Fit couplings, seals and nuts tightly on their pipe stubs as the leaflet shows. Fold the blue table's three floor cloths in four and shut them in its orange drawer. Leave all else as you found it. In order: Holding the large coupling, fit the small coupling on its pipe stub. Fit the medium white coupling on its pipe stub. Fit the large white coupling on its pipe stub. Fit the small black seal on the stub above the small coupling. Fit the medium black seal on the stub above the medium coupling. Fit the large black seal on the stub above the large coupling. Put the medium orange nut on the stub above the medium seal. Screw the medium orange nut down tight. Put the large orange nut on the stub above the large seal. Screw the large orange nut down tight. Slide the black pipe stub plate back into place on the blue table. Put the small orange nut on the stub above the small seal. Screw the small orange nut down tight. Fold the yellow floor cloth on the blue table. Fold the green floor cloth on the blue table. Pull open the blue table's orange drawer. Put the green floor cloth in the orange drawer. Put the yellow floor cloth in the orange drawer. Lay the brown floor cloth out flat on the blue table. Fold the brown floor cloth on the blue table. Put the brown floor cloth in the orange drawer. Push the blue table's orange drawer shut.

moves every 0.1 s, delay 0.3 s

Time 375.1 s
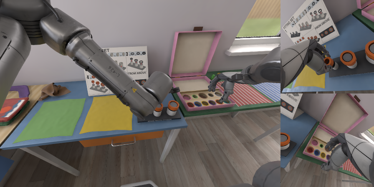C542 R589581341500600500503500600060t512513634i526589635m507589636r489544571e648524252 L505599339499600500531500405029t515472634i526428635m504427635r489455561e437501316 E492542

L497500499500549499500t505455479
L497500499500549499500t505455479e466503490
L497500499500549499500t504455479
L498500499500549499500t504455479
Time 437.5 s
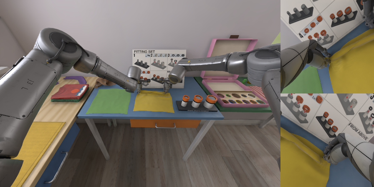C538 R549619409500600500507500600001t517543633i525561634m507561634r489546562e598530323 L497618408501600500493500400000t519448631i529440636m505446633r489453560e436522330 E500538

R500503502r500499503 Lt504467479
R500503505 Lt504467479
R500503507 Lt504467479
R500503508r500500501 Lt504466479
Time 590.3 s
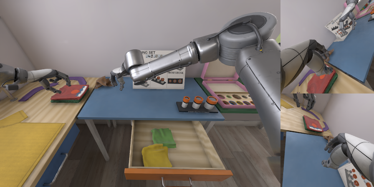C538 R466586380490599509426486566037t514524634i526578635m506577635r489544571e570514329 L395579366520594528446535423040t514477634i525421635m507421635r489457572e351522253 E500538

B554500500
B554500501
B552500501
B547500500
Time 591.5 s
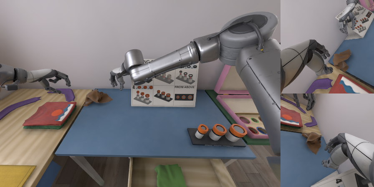C538 R466587379490599509426487566037t514524634i526578635m506577635r489544571e570513326 L395579365520594528446534423040t514477634i525421635m507421635r489457572e351521250 E500538

hold
hold
hold
hold
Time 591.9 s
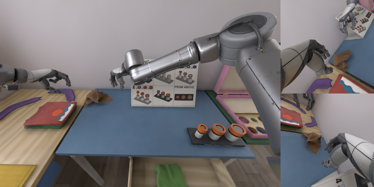C538 R466587380490599509426487566037t514524634i526578635m506577635r489544571e570514327 L395579366520594528446534423040t514477634i525421635m507421635r489457572e351522252 E500538

hold
R491507505499501499500
R481516510498501497500i500499500
R475520512497501497500
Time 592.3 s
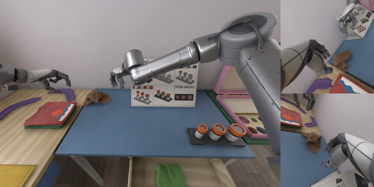C538 R466587379490599509426487566037t514524634i526578635m506577635r489544571e570514327 L395579366520594528446534423040t514477634i525421635m507421635r489457572e351522252 E500538

R475519512497501497500
R476519512497502497500
R476519512498502497500
R477520511498501497500
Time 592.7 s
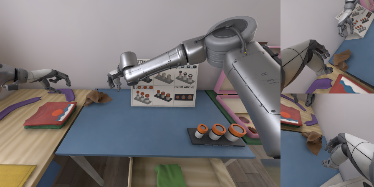C538 R459592383493600506427491567037t514524634i526577635m506577635r489544571e560516329 L395579366520594528446534423040t514477634i525421635m507421635r489457572e351521252 E500538

R479521510498501497500e461521499
R484518508499501498500e469520499
R489515505
R494515503
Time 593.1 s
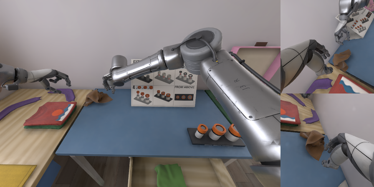C538 R449601388498600501428498569037t514524634i526577635m506577635r489544571e544523330 L395579366520594528446534423040t514477634i525421635m507421635r489457572e351521252 E500538

R496516503
R496516502
R496516502
R498513500
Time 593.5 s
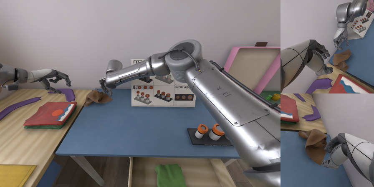C538 R444609391500600499428500570037t514524634i526577635m506577635r489544571e536530330 L395579366520594528446534423040t514477634i525421635m507421635r489457572e351521252 E500538

R500508500
R501506499
R501505499
R501505498
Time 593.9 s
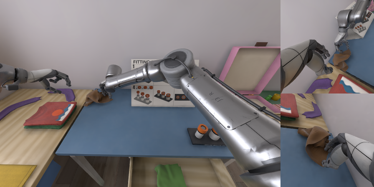C538 R442615392500600500428500570037t514524634i526577635m506577635r489544571e533536330 L395579366520594528446534423040t514477634i525421635m507421635r489457572e351521252 E500538

R501504498
hold
hold
hold
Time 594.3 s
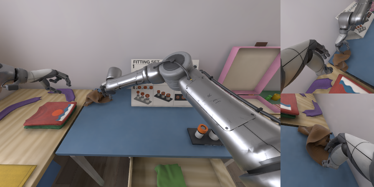C538 R442618392500600500428500570037t514524634i526577635m506577635r489544571e532538330 L395579366520594528446534423040t514477634i525421635m507421635r489457572e351521252 E500538

hold
hold
Ri499501501
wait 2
R502502499i501500500
Rt500504499i500497499m500498499r500500499
Rt500506499m500497499r500500497
Rt500505500
Rr500500497
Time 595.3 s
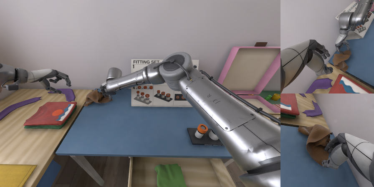C538 R442618393499600500428499570037t514524634i525577636m506577635r489544571e532538330 L395579366520594528446534423040t514477634i525421635m507421635r489457572e351522252 E500538

Ri500498500m500499500r500500497
Rt500502499i500497500m500498500r500500497
Rt500502499i500497500r500501497
hold
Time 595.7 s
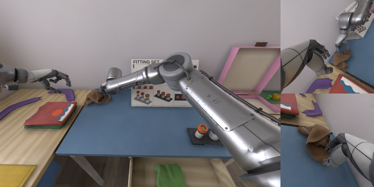C538 R442618393499600500428499570029t515529634i525575635m506575634r489544568e532539330 L395579366520594528446534423040t514477634i525421635m507421635r489457572e351521252 E500538

Ri500498500
Rt499501500m500499500
Rt499501500
hold
Ri500498500
hold
Rt499501500m500499500
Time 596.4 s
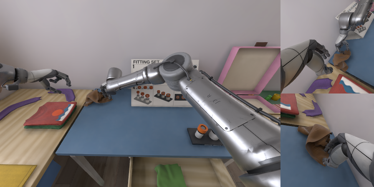C538 R442618393499600500428499570024t516532633i525572635m506572634r489545564e532539330 L395579366520594528446534423040t514477634i525421635m507421635r489457572e351521252 E500538

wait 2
Rt500501500i500498500
Rt500505499i500496500m500497500
Rt500507498i499495499m500496499r500501498
Rt500506498
Rt500505499i500497499m500497499r500501498
Rt499502500i500498500
Rt499502500r499501499
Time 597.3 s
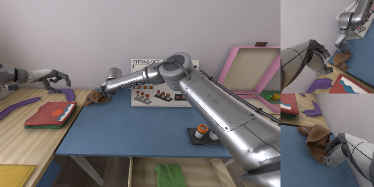C538 R442618393499600500428499570014t517538632i525567634m506568634r489546562e532539330 L395579366520594528446534423040t514477634i525421635m507421635r489457572e351521252 E500538

Rt499501500i500498500
Rt499502500i500498500m500499500r500500499
Rt499502500i500498500
Rt499502500m500498500
Rt499502500i500498500
Rt499502500i500498500m500498500
Rt499502499i500498500
Rt499502499i500498500m500498500
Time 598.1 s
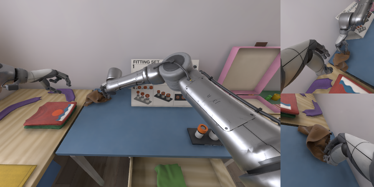C538 R442618393500600500428500570004t518543632i525563634m506564633r489547560e532539330 L395579366520594528446534423040t514477634i525421635m507421635r489457572e351521252 E500538

Rt499502499i500498500
Rt499502500
Rt499502500
R501499498t499502500i500498500m500499500
R501498498t499502500
Rt499502499m500498500
Rt499503499i499497499
R502496498t499503499m500498500e496498499
R502493498t499503500
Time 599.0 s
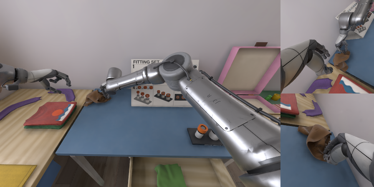C538 R442618393500600500428500570000t518545632i525561634m506561633r489547560e532538330 L395579366520594528446534423040t514477634i525421635m507421635r489457572e351521252 E500538

R502491498t499503500
R503491498t499503499i500497500
R504491497500501500500t499503499m500498500
R504489496501501501500t499503499
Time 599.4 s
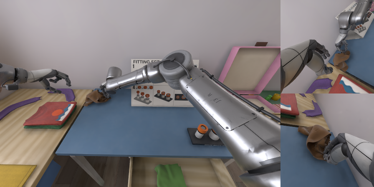C538 R442617392500600500428500570000t518546632i525559634m506559633r489547560e532536330 L395579366520594528446534423040t514477634i525421635m507421635r489457572e351521252 E500538

R505486495502502501500t500504499i500497499
R507484494502502501500t500504499m500498499
R507485494501503502500t500504498
R507485495501503502500t500505498i499497499
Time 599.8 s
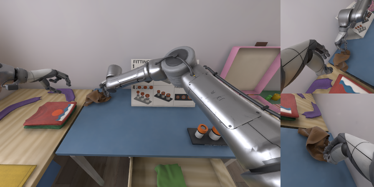C538 R443613392499600501429499570000t518546632i525558634m506558634r489547560e534533330 L395579366520594528446534423040t514477634i525421635m507421635r489457572e351521252 E500538

R507484494502503502500t500504498e508487499
R507485494502502502500t500504499
R504491496t500504499
R502496498t500504499
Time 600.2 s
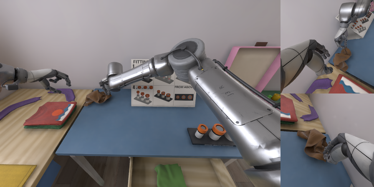C538 R445607390497600503432496573000t518547632i525558634m506557633r489547560e539528330 L395579366520594528446534423040t514477634i525421635m507421635r489457572e351521252 E500538

Rt500504499
Rt500504498
Rt500504498
Rt500504498 B499500500
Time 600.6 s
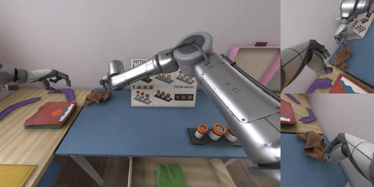C538 R447604389496600505433493574000t518547632i525558634m506557633r489547560e542525330 L395579366520594528446534423040t514477634i525421635m507421635r489457572e351521252 E500538

Rt500504499m500498500 B492500500
Rt500504499 B479500500
R501498496501501500500t500504499 B464500500
Rt500505498i500496499 B452500500
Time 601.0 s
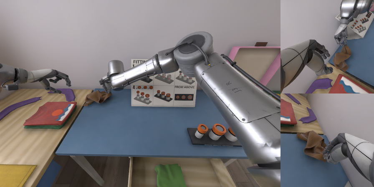C538 R447604389496600505433494574000t518547632i525558634m506557633r489547560e542524330 L395579366520594528446534423040t514477634i525421635m507421635r489457572e351521252 E500538

Rt500505498 B443500500
Rt500505498i499496499 B438500500
Rt499494503i500501501m501502502r500497511 B437500500
Rt499498503i500497501m501499502 B440500500
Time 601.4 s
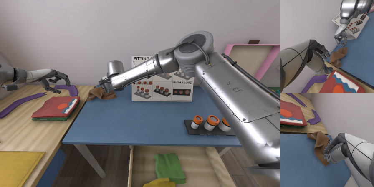C538 R447603388496600505434493575000t518547632i525558635m506556634r489547560e542524332 L395579365520594528446534423040t514477634i525421635m507421635r489457572e351521254 E500538

B446500501
Rt500503499i500497499m500498499 B455500501
Rt501506498i499497499m499497499r500500499 B500500500
Rt501509497i499496498m499496498
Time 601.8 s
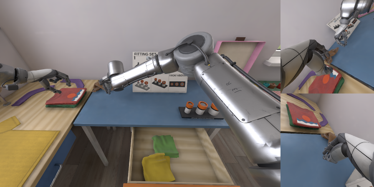C538 R447603389496600506434493575000t517544635i526557636m507556636r489543570e542525333 L395579366520594528446535423040t514477634i525421635m507421635r489457572e351522255 E500538

Rt501513496i498493498m499494498r500500497
Rt501511497i498494498m500496498r500500497
Rt501508497i499495498r500500497
Rt500504498i499497498m500499499r500500497
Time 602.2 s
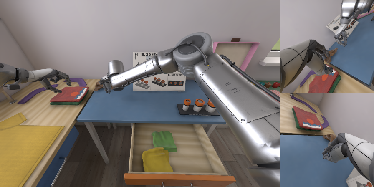C538 R447605390496600505434493575000t518546634i526556636m506554635r489543570e541525330 L395580367520594528446534423040t514478634i525421635m507421635r489457572e351521253 E500538

Ri500497499r500501499
Rt502509496i499495498m499497498r500501499
Rt502511496i498494498m500495498r500501498
Ri498494498r500501497
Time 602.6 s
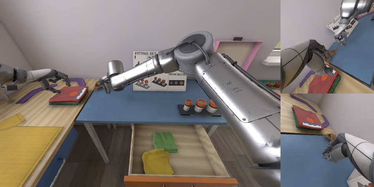C538 R447603389496600506434493574000t518546634i526556635m507554635r489544566e542524331 L395578366520594529446535423040t514477634i525421635m507421635r489457572e351522253 E500538

R501497497m500496498r500501497
Rr500501497 L501498498
Rt502509497i499495498m499497498r500501498
R501500499t502509496
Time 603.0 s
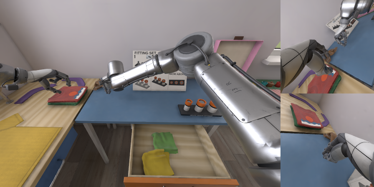C538 R447604389496600505434493575000t518547634i526556636m507553635r489545563e542525330 L395579366520594528446534423040t514477634i525421635m507421635r489457572e351521252 E500538

hold
hold
Rt500502499i499499499m500500501
Ri499499500r500499501 Le502496504
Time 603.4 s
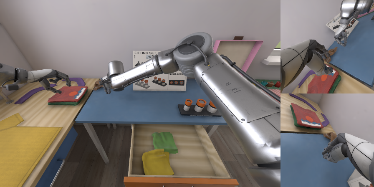C538 R447604389496600505434493575000t518547633i527555636m506553634r489546561e542525330 L395580366520594528446534423040t514477634i525421635m507421635r489457572e351521252 E500538

Rt500502499r500499503
Rm500500499r500499503 Le503492504
Rr500499503
Le504491505
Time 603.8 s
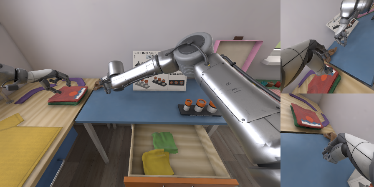C538 R447604389496600505434493575000t518546633i527556636m506553635r489546561e542525330 L395580366520594528446534423040t514477634i525421635m507421635r489457572e351521252 E500538

Rm500499500
R505497498 L505498502500499500500t500502500i500498500m500498500e505490507
R519489494503503502500t499496501i501506501m501506501r500500502 L515501513499493501500t499504500i500496500m500496500e507489518
R534481491505505504500t497484501i502515501m501517501r500499505 L526501525499487501500e511487531
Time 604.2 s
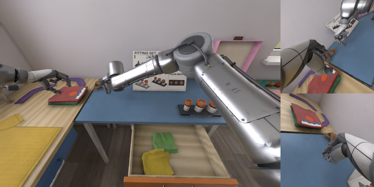C538 R447604389496600505434493575000t518545633i526556636m506554634r489544565e542525330 L395580366520594528446534423040t514477634i525421635m507421635r489457572e352518252 E500538

R543477490505506505500t496477500i500516499m501524501r500499506 L533503530498484501500e516485539
R544478489505506505500t497482500i499517499m500518500 L535503531498484501500
R543481489505506505500 L534502531499484501500
R544483489505506504500i499506500 L533502531499484501500
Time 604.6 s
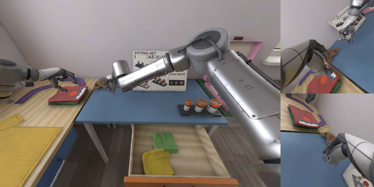C538 R456599387493599511438487577014t516536634i528566637m507565635r489544569e552522330 L402581373517594528456533417047t513481634i525418635m507417635r489457572e355514259 E500538

R545486488505506504500t500499500 L533503531499484501500e533483547
R546488488505506503500t500501500 L533503531499483501500e535489547
R546490488505506503500t500501500 L534504531499483502500e536495546
R546491489506505503500 L534505531499484502500e537500545
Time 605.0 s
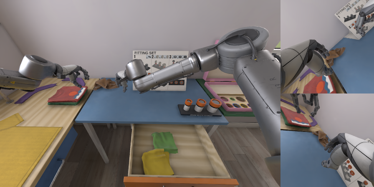C538 R473591383487597520446477581040t514522634i526579636m507579635r489543571e573521329 L415582387509595528475530408048t513481634i525417635m507417635r489457572e366504276 E500538

R546491488506505503500 L534506531499484501500e538505544
R546491489505506503500 L533507530499484501500e537510542
R547491488505506503500 L531509526497485500500e535515539
R547491488506506502500 L529510524496485499500e533519536
